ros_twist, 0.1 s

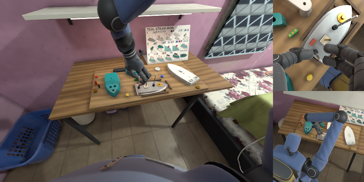R 565 -1 104, 14 -28 -95, -64 -76 13, 19, tips 0 -22 158, 15 20 160, -15 20 160. Base. Head 3 48. Camera 133 1 479, 67 3 -74, 5 -100 0

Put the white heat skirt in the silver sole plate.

twist: {linear: {x: -0.001, y: 0.002, z: 0.035}, angular: {x: 0.00, y: 0.00, z: 0.00}}
gripper: {position: 0.020}
thumb: {thumb_x: 0.000, thumb_y: 0.000, thumb_z: 0.000}
index: {index_x: 0.000, index_y: 0.000, index_z: 0.000}
middle: {middle_x: 0.000, middle_y: 0.000, middle_z: 0.000}
cmd_vel: {linear: {x: 0.000, y: 0.000}, angular: {z: 0.00}}
head: {pan: 0.00, tilt: 0.00}
